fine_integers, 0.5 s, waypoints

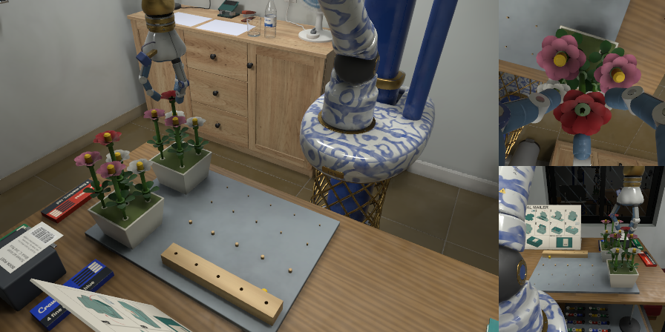R 408 -320 1054, -1 0 -100, -22 -97 1, 47, tips 0 -31 147, 28 16 147, -28 16 147. Base. Camera 968 263 1426, -67 -44 -60, -54 84 -1
40770,-32037,105364,31164,-3541,-126,4728,0,-3056,14671,2784,1618,14660,-2778,1620,14671,0,0,0

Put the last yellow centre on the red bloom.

40779,-32041,106441,31165,-3541,-126,5311,0,-3388,14672,3003,1729,14660,-2998,1730,14671,-3,0,0
